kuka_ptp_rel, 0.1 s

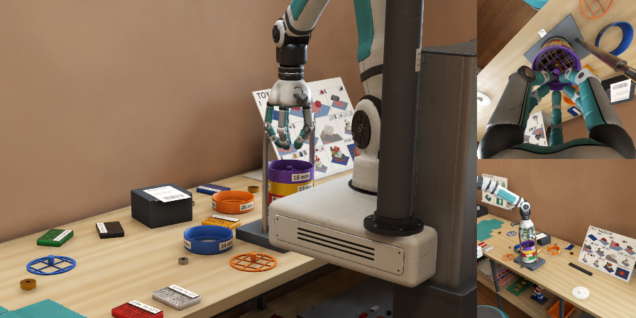R joints 30 15 112 0 53 -29, 472 -237 229, 0 0 -100, 100 -2 0, 25, tips 0 -22 146, 19 -6 146, 12 16 146, -12 16 146, -19 -6 146. Torso joints 653. Base. Camera -637 1180 646, 65 -72 -25, -74 -67 0

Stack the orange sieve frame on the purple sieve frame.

PTP_REL {A1 0.05, A2 -1.56, A3 -1.61, A4 0.00, A5 3.18, A6 -0.05}
GRIP(46.5)
SET_thumb({thumb_x 0.0, thumb_y -3.5, thumb_z 0.2})
SET_index({index_x 3.3, index_y -0.9, index_z 0.2})
SET_middle({middle_x 1.5, middle_y 3.4, middle_z 0.1})
SET_ring({ring_x -1.2, ring_y 2.6, ring_z 0.1})
SET_little({little_x -3.3, little_y -1.3, little_z 0.2})
